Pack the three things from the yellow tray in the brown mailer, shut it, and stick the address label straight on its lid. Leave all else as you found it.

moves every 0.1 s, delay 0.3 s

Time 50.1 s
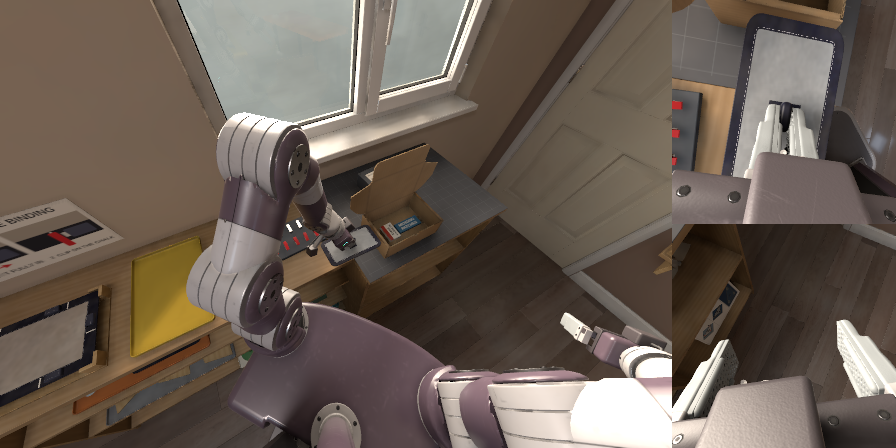C555 R640633271543573553586484452094e571537240 L511659343540589521546500411010e479544306 E523554

L546498531501499497500
L546498532501498497500
L546498532
L545498531501498498500
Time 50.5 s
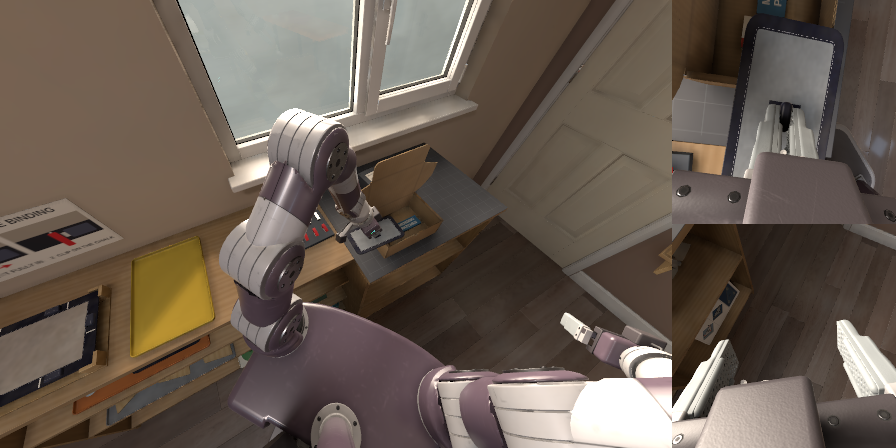C555 R639633271543573553586484452094e571537240 L534659355542589520543501410010e491548314 E523554

L538498526
L529497520501499498500
L516497511
L505497504
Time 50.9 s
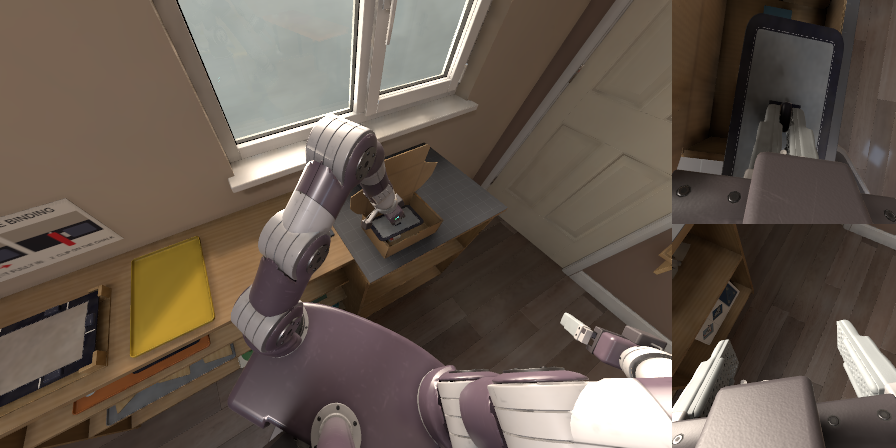C555 R639633271543573553586484452094e571537239 L554660368543588522545500411010e501555321 E523554

hold
hold
hold
hold
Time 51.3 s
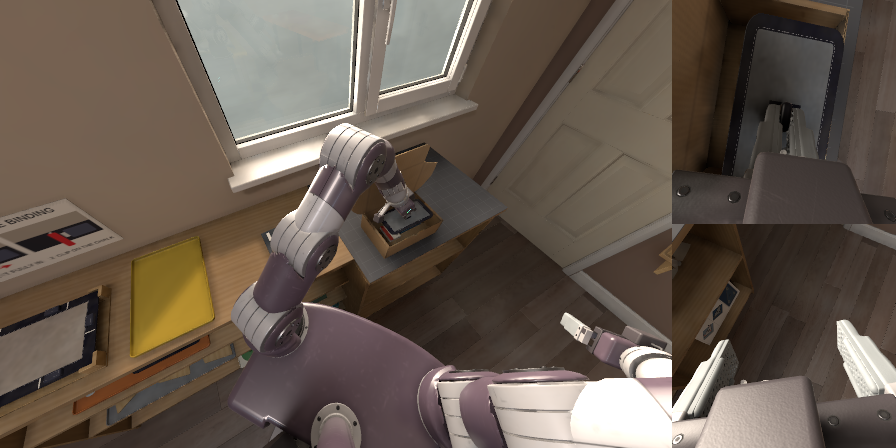C555 R639633271543573553586484452094e571537239 L561660373544587522546500411010e505559323 E523554

hold
L498499499
hold
L498499499
hold
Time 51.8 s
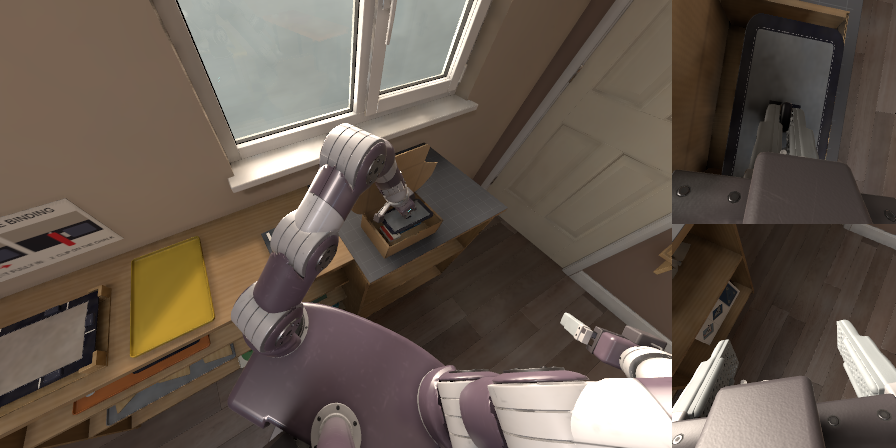C555 R639633271543573553586484452094e571537239 L562659374544587523546500411010e505559323 E523554

hold
L501507508
L502517516
L502529517
L501537513
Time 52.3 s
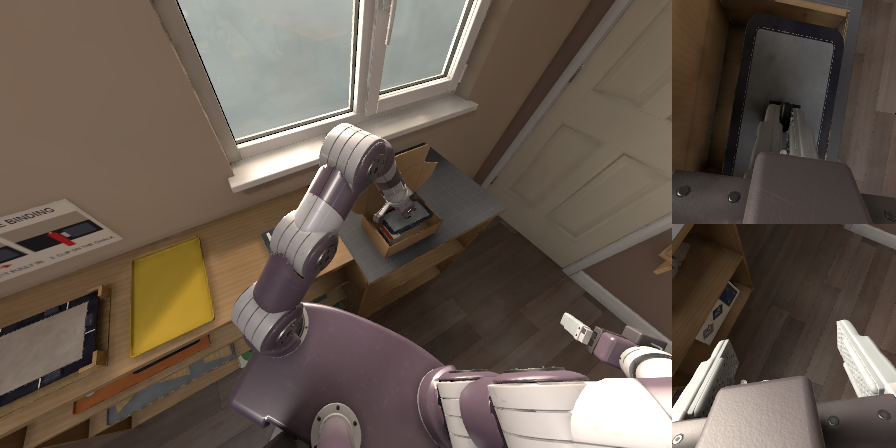C555 R639633271543573553586484452094e571537239 L561660373544587523546500411010e505559323 E523554

L499541508
L497539505
L497531503
L497521502501500500516
